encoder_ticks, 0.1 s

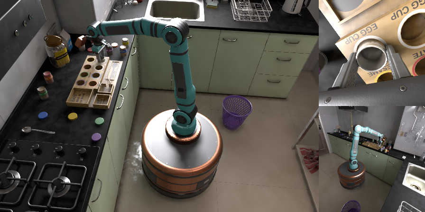R joints -73 6 102 0 72 -6, 251 617 872, 0 -1 -100, -98 19 -1, 47. Base. Camera -1121 21 1953, 68 9 -73, 15 -99 2
1218,2118,3208,2044,2867,1983,47,0,0,2048

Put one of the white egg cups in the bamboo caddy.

1217,2118,3210,2041,2862,1984,62,0,0,2048
